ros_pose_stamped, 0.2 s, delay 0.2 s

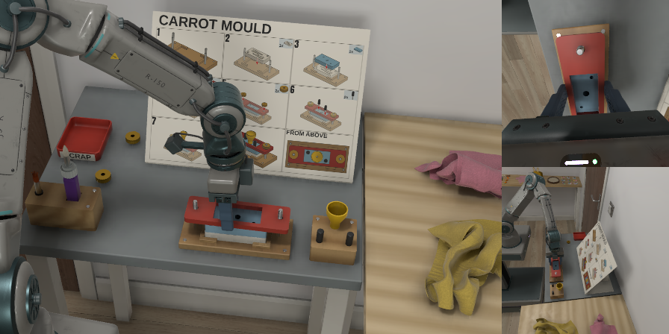R 420 -253 65, 0 -7 -100, 100 8 -1, 57. Base. Camera -459 -434 982, 73 12 -67, 19 -98 3
pose: {position: {x: 0.4197, y: -0.2528, z: 0.0651}, orientation: {x: 0.678, y: 0.734, z: -0.026, w: 0.025}}
gripper: {position: 0.0571}
base: {forward: 0.0000, left: 0.0000, turn_left: 0.000}

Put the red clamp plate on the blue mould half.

pose: {position: {x: 0.4197, y: -0.2528, z: 0.0636}, orientation: {x: 0.676, y: 0.736, z: -0.031, w: 0.029}}
gripper: {position: 0.0471}
